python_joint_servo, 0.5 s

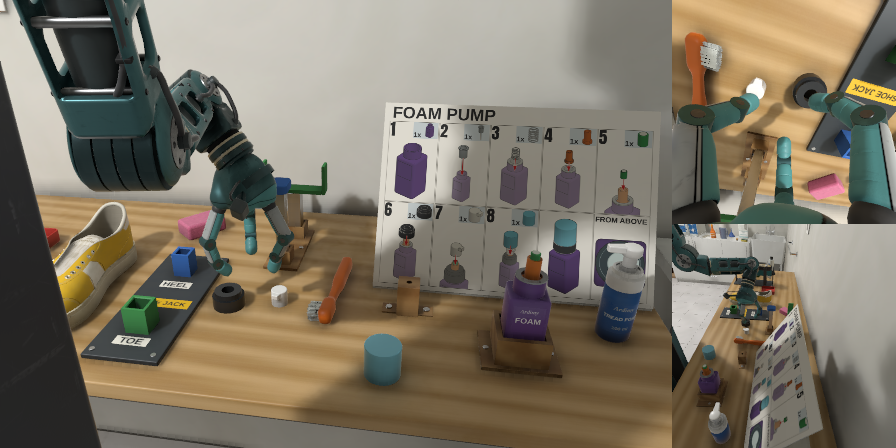R joints -15 13 80 -38 -108 -71, 426 24 75, 0 -1 -100, 19 98 -1, 61, tips 0 -39 152, 34 19 152, -34 19 152. Torso joints 840. Base. Camera -249 -270 482, 88 21 -44, 23 -97 -1
arm.servo_j([-0.260, 0.222, 1.389, -0.665, -1.891, -1.244])
arm.gripper.move(0.061)
arm.move_thumb(0.000, -0.039, 0.152)
arm.move_index(0.034, 0.019, 0.152)
arm.move_middle(-0.034, 0.019, 0.152)
torso.move(0.840)
base.move(0.000, 0.000, 0.000)

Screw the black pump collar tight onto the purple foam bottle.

arm.servo_j([-0.300, 0.255, 1.281, -0.621, -1.869, -1.141])
arm.move_index(0.033, 0.019, 0.152)
arm.move_middle(-0.033, 0.019, 0.152)
